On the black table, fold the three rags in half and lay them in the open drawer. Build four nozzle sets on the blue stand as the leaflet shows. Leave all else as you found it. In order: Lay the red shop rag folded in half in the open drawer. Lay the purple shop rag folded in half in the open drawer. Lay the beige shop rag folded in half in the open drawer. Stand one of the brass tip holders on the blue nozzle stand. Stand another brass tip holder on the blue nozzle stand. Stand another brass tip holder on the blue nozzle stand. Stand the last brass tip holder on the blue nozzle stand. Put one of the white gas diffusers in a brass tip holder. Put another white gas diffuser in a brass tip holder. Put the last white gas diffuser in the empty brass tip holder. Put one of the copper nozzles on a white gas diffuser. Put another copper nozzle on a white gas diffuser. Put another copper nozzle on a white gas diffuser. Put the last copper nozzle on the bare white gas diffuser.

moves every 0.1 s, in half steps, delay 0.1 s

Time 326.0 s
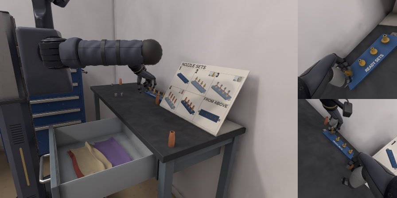C517 R494565502500600500577500564017t515524624i515569625m506544574r490541566l479539560e500506409 L505577565500600500405500469015t515469624i524440625m506437625r490457556l478458551e405505571

L502498499
hold
hold
L500504500
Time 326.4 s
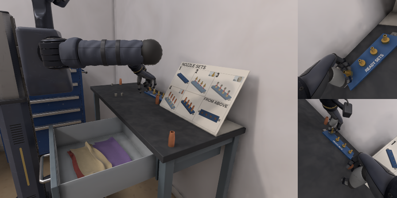C517 R494565502500600500577500564017t515524624i515569625m506544574r490541566l479539560e500506409 L505577565500600500405500469015t515469625i524440625m506437625r490457556l478458551e406505571

L500510500
L500516500
L500516500
L500514500
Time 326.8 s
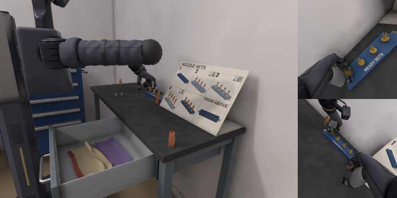C517 R494565502500600500577500564017t515524624i515569625m506544574r490541566l479539560e500506409 L505579565500600500405500469015t515469625i524440625m506437625r490457556l478458551e406506571

L500510500
L500508500
L500508500
hold
